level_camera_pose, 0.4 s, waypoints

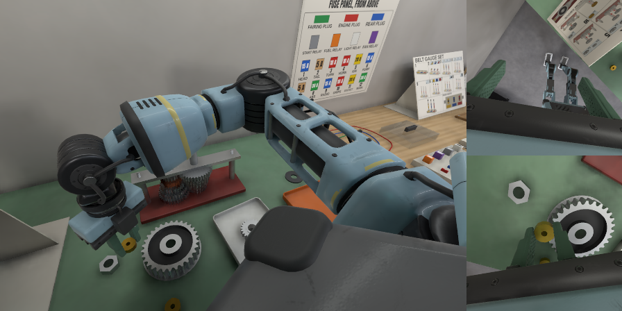R -217 406 257, 0 100 2, 49 -1 87, 27. L -414 94 -107, 0 100 0, 59 0 81, 110. Base. Head -54 36. Camera 492, 0 58 81, 100 0 0
R446601314500600502549499587027 L396523223500600500559500581110 B500500500 E500500

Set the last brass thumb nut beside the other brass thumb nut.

R449614295500600501556499583000
